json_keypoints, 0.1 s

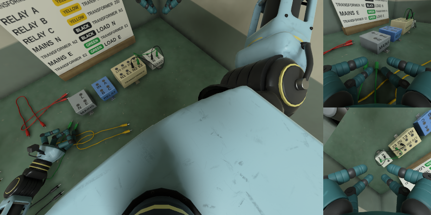R 459 -332 331, 0 -1 -100, 68 73 -1, 33, tips 19 -24 109, 19 24 109, -19 17 131, -19 -17 131. L 457 216 48, 61 -74 -28, -77 -63 0, 32, tips 19 24 109, 19 -24 109, -19 -17 131, -19 17 131. Base. Head -40 68. Camera 97 -37 597, 29 -25 -93, -64 -76 0
{"right": {"points": [459.2, -330.8, 450.6, 441.1, -351.0, 330.8, 476.8, -312.4, 330.5], "thumb": [18.6, -24.3, 108.9], "index": [18.6, 24.4, 109.3], "middle": [-18.6, 16.9, 130.8], "ring": [-18.6, -16.5, 130.7]}, "left": {"points": [384.0, 305.4, 82.2, 436.6, 199.8, 48.1, 476.8, 232.6, 48.0], "thumb": [18.6, 23.9, 109.4], "index": [18.6, -24.2, 109.2], "middle": [-18.6, -16.7, 130.7], "ring": [-18.6, 16.5, 130.7]}, "base": [0.0, 0.0, 0.000], "head": [-0.700, 1.180]}

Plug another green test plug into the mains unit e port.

{"right": {"points": [459.2, -330.7, 450.8, 441.1, -350.8, 331.0, 476.7, -312.2, 330.6], "index": [18.6, 24.5, 109.4], "middle": [-18.6, 16.8, 130.8], "ring": [-18.6, -15.7, 130.0]}, "left": {"points": [396.6, 299.8, 69.3, 444.6, 192.4, 34.2, 486.1, 223.5, 34.0], "thumb": [18.6, 24.0, 109.5], "index": [18.6, -24.4, 109.3], "middle": [-18.6, -16.5, 130.7], "ring": [-18.6, 16.2, 130.6]}, "base": [0.0, -0.1, -0.001]}
